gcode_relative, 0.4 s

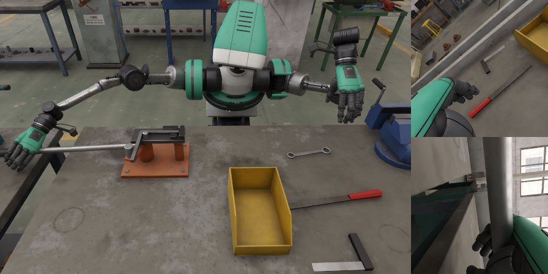R 616 -811 44, 42 -62 -66, 91 32 28, 21, tips 15 29 125, 21 65 125, 4 65 125, -12 65 122, -27 68 109. L 565 263 242, 1 0 -100, -100 -1 -1, 96, tips 15 12 123, 21 -106 124, 4 -106 125, -13 -107 122, -28 -104 102. Camera 1270 -163 707, -77 1 -64, 1 100 0

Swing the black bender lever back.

T1 G91 G1 X0.0 Y-0.1 Z0.0 A0.0 B0.0 C0.0 S5.0
T2 G91 G1 X0.0 Y0.2 Z-0.1
